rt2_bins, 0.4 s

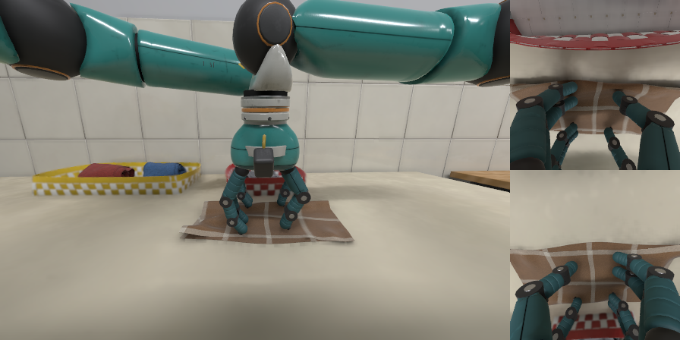R 428 -31 801, 14 -2 -99, 7 100 -1, 49, tips 0 -34 145, 12 33 147, -12 33 146. L 514 -41 803, -11 1 -99, -8 -100 0, 50, tips 0 34 146, 12 -33 147, -12 -33 147. Base. Head -3 12. Camera 185 -5 933, 98 -5 -21, -5 -100 0

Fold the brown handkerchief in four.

0 128 128 125 128 128 128 155 128 128 128 128 128 128 128 128 128 128 128 125 128 128 128 154 128 128 128 128 128 128 128 128 128 128 128 128 128 128
